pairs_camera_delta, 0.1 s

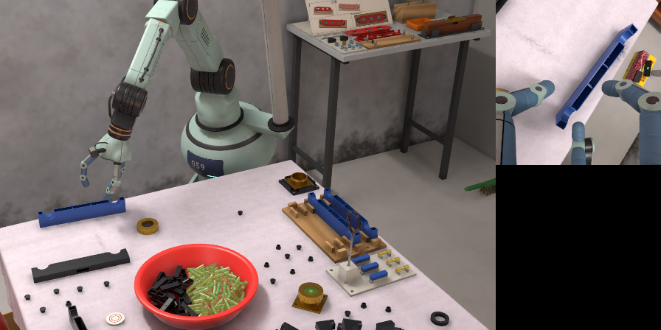R -384 58 1904, -34 89 30, -51 -44 74, 67, tips 0 -41 147, 35 20 146, -36 21 146. Base. Camera 1068, 1 -88 -48

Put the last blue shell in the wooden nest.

position x=-44 y=+13 z=+10 rotation rx=-2.0 ry=+4.6 rz=+5.1 grip=+1 thumb thumb_x=+0 thumb_y=+0 thumb_z=+0 index index_x=+1 index_y=+1 index_z=+0 middle middle_x=+0 middle_y=-1 middle_z=+0 | base forward=+0 left=+0 turn_left=+0.0
